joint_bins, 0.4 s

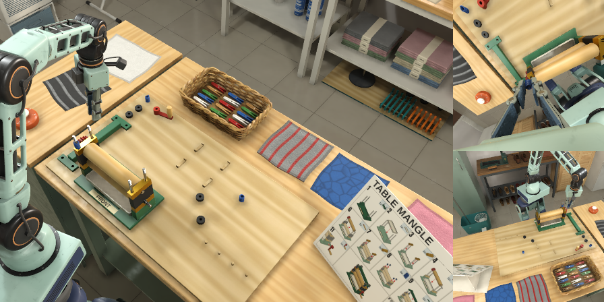R joints 11 16 17 102 2 70 38, 446 53 259, -13 9 -99, -55 -84 -1, 16. Torso joints 415. Base. Camera -270 -619 1253, 58 20 -79, 37 -93 3

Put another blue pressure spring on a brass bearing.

128 121 128 133 130 130 129 18 128 128 128 128
